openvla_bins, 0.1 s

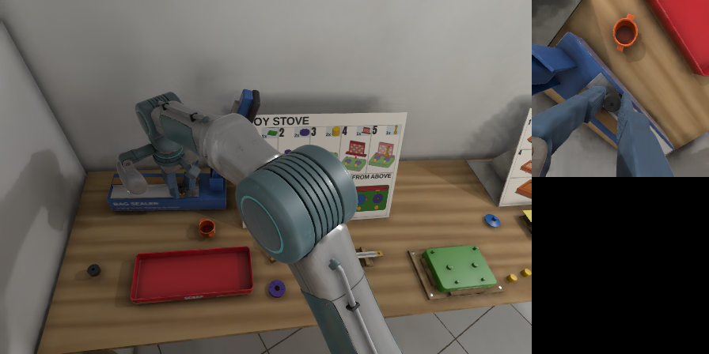R -227 35 807, -10 62 78, -79 42 -44, 24. Base. Camera 752, 9 -62 -78

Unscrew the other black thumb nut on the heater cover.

130 129 128 132 101 95 41 128 128 128
